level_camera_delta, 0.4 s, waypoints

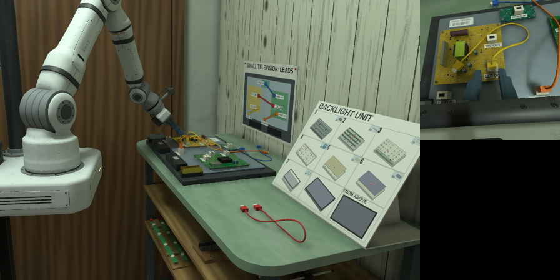R -114 335 1510, 64 71 29, 36 5 -93, 27. Base. Camera 426, 1 24 97, 100 -2 0

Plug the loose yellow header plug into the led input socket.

R500476517531509544500 B500500500
